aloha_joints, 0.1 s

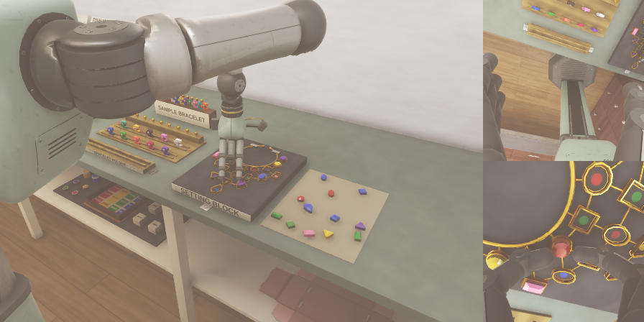R joints 94 37 -114 96 -71 3 -48, 521 -229 34, -6 -2 -100, -96 -28 6, 18, tips 0 -19 129, 23 97 134, 0 16 131, -23 97 134. L joints 152 5 -140 73 -84 69 -139, 542 142 495, 0 0 -100, 0 -100 0, 126, tips 0 76 145, 23 -74 147, 0 -74 147, -23 -74 147. Torso joints 729. Base. Camera -313 -558 589, 80 29 -53, 33 -94 -1
[2.653, 0.082, -2.442, 1.266, -1.475, 1.202, -2.423, 1.00, 0.000, 0.076, 0.145, 0.023, -0.074, 0.147, 0.000, -0.074, 0.147, -0.023, -0.074, 0.147, 1.639, 0.653, -1.986, 1.668, -1.236, 0.056, -0.845, 0.14, 0.000, -0.019, 0.129, 0.023, 0.097, 0.134, 0.000, 0.016, 0.131, -0.023, 0.097, 0.134, 0.729, 0.000, 0.000, 0.000]

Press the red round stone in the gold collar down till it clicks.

[2.654, 0.082, -2.442, 1.267, -1.475, 1.202, -2.423, 1.00, 0.000, 0.076, 0.145, 0.023, -0.074, 0.147, 0.000, -0.074, 0.147, -0.023, -0.074, 0.147, 1.639, 0.653, -1.986, 1.668, -1.236, 0.056, -0.845, 0.14, 0.000, -0.019, 0.129, 0.023, 0.102, 0.130, 0.000, 0.017, 0.131, -0.023, 0.101, 0.130, 0.729, 0.000, 0.000, 0.000]
